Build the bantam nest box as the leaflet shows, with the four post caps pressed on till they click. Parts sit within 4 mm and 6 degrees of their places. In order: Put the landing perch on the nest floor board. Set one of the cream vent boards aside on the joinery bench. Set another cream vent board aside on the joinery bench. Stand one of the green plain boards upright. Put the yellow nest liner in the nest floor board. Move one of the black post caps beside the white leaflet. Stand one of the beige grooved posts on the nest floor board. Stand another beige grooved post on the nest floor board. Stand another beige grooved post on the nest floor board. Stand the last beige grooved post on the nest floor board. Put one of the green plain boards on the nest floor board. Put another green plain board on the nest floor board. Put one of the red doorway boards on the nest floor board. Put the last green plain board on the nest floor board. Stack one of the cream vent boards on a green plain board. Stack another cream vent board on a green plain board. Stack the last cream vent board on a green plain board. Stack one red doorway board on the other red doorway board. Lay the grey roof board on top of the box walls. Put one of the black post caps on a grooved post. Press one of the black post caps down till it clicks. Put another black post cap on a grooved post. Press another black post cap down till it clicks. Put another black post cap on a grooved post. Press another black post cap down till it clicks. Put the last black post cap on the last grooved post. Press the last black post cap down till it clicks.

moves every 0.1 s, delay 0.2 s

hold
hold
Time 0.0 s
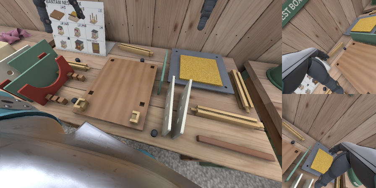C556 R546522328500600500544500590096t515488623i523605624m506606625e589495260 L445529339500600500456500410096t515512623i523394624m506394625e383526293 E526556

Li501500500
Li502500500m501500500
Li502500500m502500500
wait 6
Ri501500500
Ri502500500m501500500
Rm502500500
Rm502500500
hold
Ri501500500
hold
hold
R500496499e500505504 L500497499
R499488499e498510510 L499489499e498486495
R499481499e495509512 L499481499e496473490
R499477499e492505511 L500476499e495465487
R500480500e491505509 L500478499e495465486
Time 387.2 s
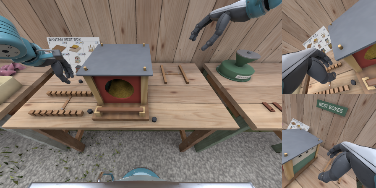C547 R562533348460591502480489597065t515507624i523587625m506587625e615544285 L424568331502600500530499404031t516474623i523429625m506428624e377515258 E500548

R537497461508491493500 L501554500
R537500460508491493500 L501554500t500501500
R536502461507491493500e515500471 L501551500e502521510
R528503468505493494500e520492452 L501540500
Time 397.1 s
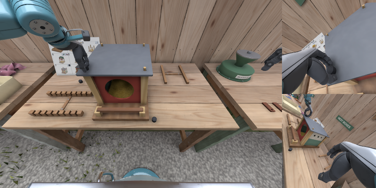C547 R603539304485597521445474579065t515507624i523587625m506587625e635520209 L441557344500600499531499405035t515479624i524429626m506428625e390512276 E500548

L499481502
L496484512
L493494519e505497504
L494506516e503500503
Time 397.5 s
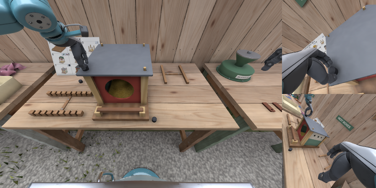C547 R603539304485597521445474579065t515507624i523587625m506587625e635520209 L440553344500600499531499405035t515478624i524428626m506428625e390510276 E500548

L497511506
L499515500
L499519500
L499519502t500499501
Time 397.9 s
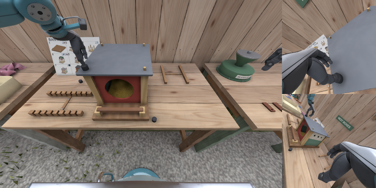C547 R603539304485597521445474579065t515507624i523587625m506587625e635520209 L438552350500600500531500405037t515480624i524428626m506428625e392509277 E500548

L498519501
Lt501498501
hold
hold
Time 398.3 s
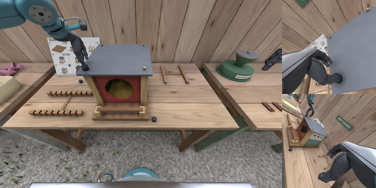C547 R603539304485597521445474579065t515507624i523587625m506587625e635521210 L439552350501600499531499405037t514480624i524428626m506428625e391510278 E500548

L497510501
L498502500t502498502
L501498494
L505497486
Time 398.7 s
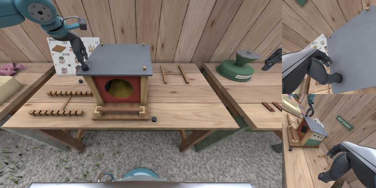C547 R603539304485597521445474579065t515507624i523587625m506587625e635520209 L438552350501600498531498405036t515479624i524428626m506428625e392510278 E500548

L506502484
L505508489t500501499
L502515495t499501499
L500515499
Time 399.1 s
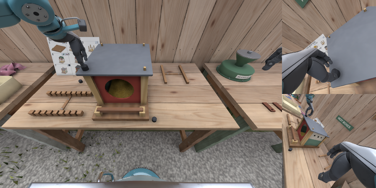C547 R603538304485597521445474579065t515507624i523587625m506587625e635520209 L440552345500600499531499405034t516477626i524428626m506428625e391509276 E500548

L500510499
hold
hold
Lt500496500i500503500m500503500
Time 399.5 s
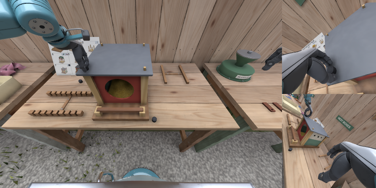C547 R603539304485597521445474579065t515507624i523587625m506587625e635520209 L441557344500600499531499405035t515478625i524428626m506428625e390511276 E500548

Lt500494500i500506500m500505500
Lt500494500m500505500
Lt500494500i500506500m500505500
Lt500499500i500506500m500505500
Li500506500m500505500
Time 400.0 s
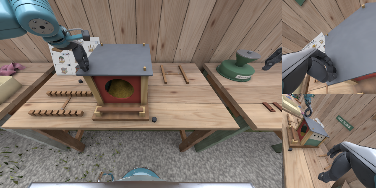C547 R603539304485597521445474579065t515507624i523587625m506587625e635520209 L441557344500600499531499405026t515474625i524433626m506432625e390511276 E500548

Li500506500m501500500
Lt500496499i499501499m500501499
Lt501490498i499502499m500503499
Lt501487497i499504498m500506498
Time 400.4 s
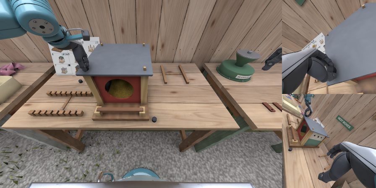C547 R603539304485597521445474579065t515507624i523587625m506587625e635520209 L441557344500600499531499405022t515474625i524439626m506435626e390511276 E500548

Lt501489497
L500499501i499505499
L500498501
L500497500
L500496500
L500496500t500488497i499506498m499506498
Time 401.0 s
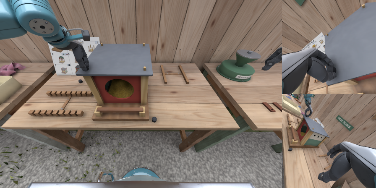C547 R603539304485597521445474579065t515507624i523587625m506587625e635520209 L441557344500600499531499405020t515472624i524438626m507436626e390511276 E500548

Lt501487497m499507498
Lt501486496i499507498m499508497
hold
Lm500507497
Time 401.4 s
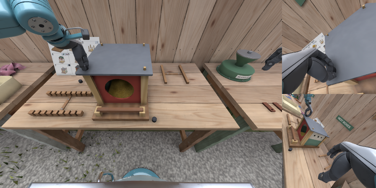C547 R603539304485597521445474579065t515507624i523587625m506587625e635520209 L441556344500600499531499405019t515472625i524439626m506436626e390511276 E500548

L500499500t502475491i498512495m500513494
L500501500t504460482i497519492m499520490
L500502499t502479493i498510497m500510496e500498499
Lt500501500i500499500m500499500e501496499
Lt500502500i499498500m501498500
Lt500502500i500497500m500498500
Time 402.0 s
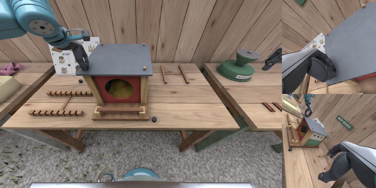C547 R603539304485597521445474579065t515507624i523587625m506587625e635520209 L440557344500600500531500405017t516471624i524440625m505436625e390511276 E500548

L500500500t500502500i500497500m500498500
Lt500503500i500497500m500497500
Lt500508500i500491500m500493500
Lm501495500
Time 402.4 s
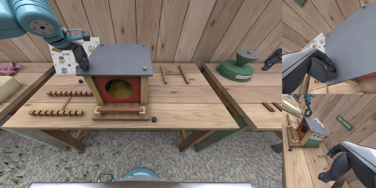C547 R603539304485597521445474579065t515507624i523587625m506587625e635520209 L441557344500600499531500405025t516474625i524436625m506433626e390511276 E500548

Lt500503500
Lt500499500
L500499500
L500497500
L500497500
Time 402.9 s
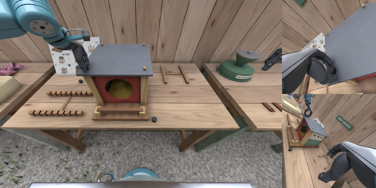C547 R603539304485597521445474579065t515507624i523587625m506587625e635520209 L441557344500600499531499405037t516480625i524428625m507428626e390511276 E500548

hold
hold
L500489500t499499500i499501500
L503478499500501500500
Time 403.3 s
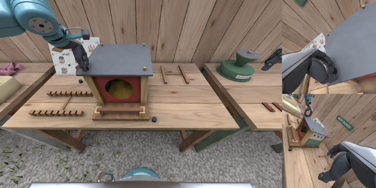C547 R603539304485597521445474579065t515507624i523587625m506587625e635520209 L441556344500600499531499405036t516479625i524428625m507428626e390510276 E500548

L514475495500505500500
L528481491500510500500t500502500i500498500m500498500
L540488487500515500500t500503500i500497500m500497500
L548493484500518500500e515490509
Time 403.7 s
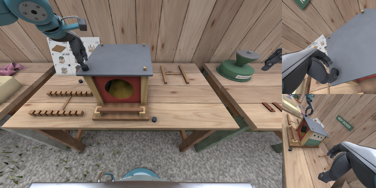C547 R603539304485597521445474579065t515507624i523587625m506587625e635520209 L443549343500600499528499404035t515478625i523428625m507428626e391508276 E500548

L551497482500519500500e518489510
L552497482500519499500e519491511
L552498482500519499500e521493513
L552499482500519499500e523494514
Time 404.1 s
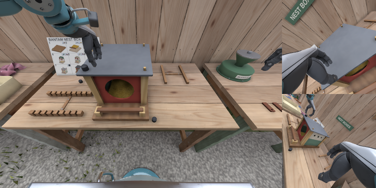C547 R603539304485597521445474579065t515507624i523587625m506587625e635520209 L461546337499600500505500400040t515481625i523426625m507425626e397504279 E500548

L551500482500519500500e525494514
L551501482500519500500e527495514
L552501482500519499500e529498515
L552503482499519499500e530498514
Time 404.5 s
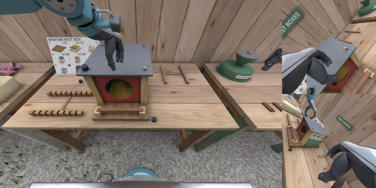C547 R603539304485597521445474579065t515507624i523587625m506587625e635520209 L483545330499600500477500403041t515481625i523425625m507425626e407501285 E500548

L550506483500519499500
L548513484500518499500
L543524485500516499500
L536535488500513499500
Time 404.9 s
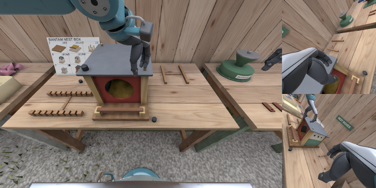C547 R603539304485597521445474579065t515507624i523587625m506587625e635520209 L505546322500600500451500413041t515481625i523425625m507425626e420500291 E500548

L526544491500510500500
L517549494500506500500e515520512
L509553497500503499500e511524511
L505554498e507528511
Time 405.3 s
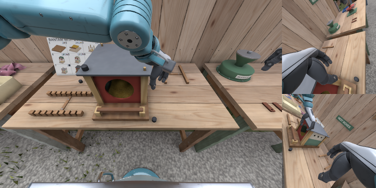C547 R603539304485597521445474579065t515507624i523587625m506587625e635520209 L520560317500600500435500424041t515481625i523425625m507425626e431506297 E500548

L502555499500501500500e507530511
L500554500e505532509
L500554500e505534508
L500553500e506534506
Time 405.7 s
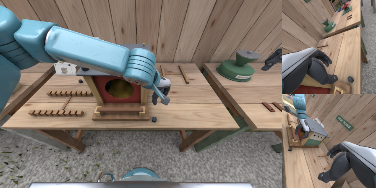C547 R603539304485597521445474579065t515507624i523587625m506587625e635520209 L523582316500600500433500426041t515481625i523425625m507425626e435517302 E500548

L500551500e507534504
L500546500e505532502
L500538500e503528501
L500528500e502519501
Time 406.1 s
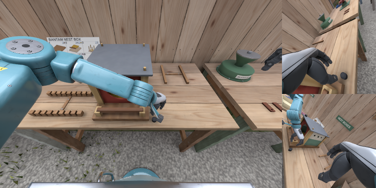C547 R603539304485597521445474579065t515507624i523587625m506587625e635521209 L523605316500600500432499426041t515481625i523425625m507425626e438532305 E500548

L500514500
L500504500
hold
hold
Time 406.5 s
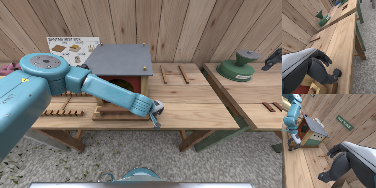C547 R603539304485597521445474579065t515507624i523587625m506587625e635520209 L523617316500600499433499426041t515481625i523425625m507425626e439540305 E500548

hold
L499507501
L499513501500500499500
L499518501
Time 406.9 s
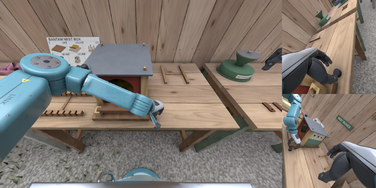C547 R603539304485597521445474579065t515507624i523587625m506587625e635520209 L523617316500600500433500426041t515481625i523425625m507425626e439540305 E500548

L500518502
L500517500501500500500
L500514500
L500508500
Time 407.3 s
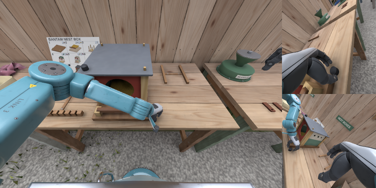C547 R603539304485597521445474579065t515507624i523587625m506587625e635520209 L523624316501600500433500426041t515481625i523425625m507425626e439545304 E500548

L500503500
hold
hold
Lt500496500i500503500m500503500
Lt500493500i500505500m500506500
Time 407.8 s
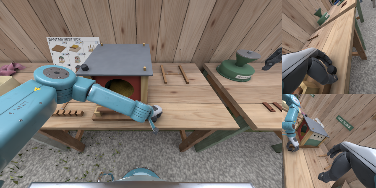C547 R603539304485597521445474579065t515507624i523587625m506587625e635520209 L523627316501600501433501426041t515481625i523425625m507425626e439548304 E500548

Li500505500
Lt500495500i500505500m500506500
Lt500495500i500505500m500506500
Lt500495500i500505500m500506500
Lt500495500i500505500m500506500
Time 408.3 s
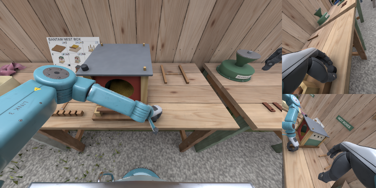C547 R603539304485597521445474579065t515507624i523587625m506587625e635520209 L523627316501600501433501426028t515474625i523431625m507431626e439548304 E500548

Lt500499499i500501499m500502499
Lt500494498i500502499m500503498
Lt501490497i500503499m500504498
Lt501488497i500504499m499505498
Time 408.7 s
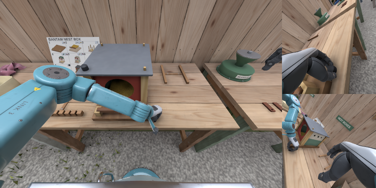C547 R603539304485597521445474579065t515507624i523587625m506587625e635520209 L523627316501600501433501426022t515473625i524435626m507436626e439548304 E500548

hold
L500499500i499505499
L500495500
L500489500m500505498e500489501
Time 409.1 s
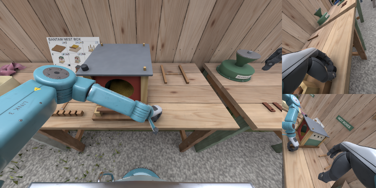C547 R603539304485597521445474579065t515507624i523587625m506587625e635520209 L523627316501600501433501426020t515471624i524435625m506436625e439548304 E500548

L500484500
L500482500
L500483500
L500485500
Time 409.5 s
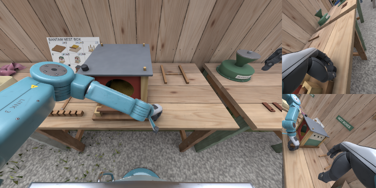C547 R603539304485597521445474579065t515507624i523587625m506587625e635521209 L523623316501600501433501426020t515471624i524435625m506436625e439545305 E500548

L500491500
hold
hold
L500500500
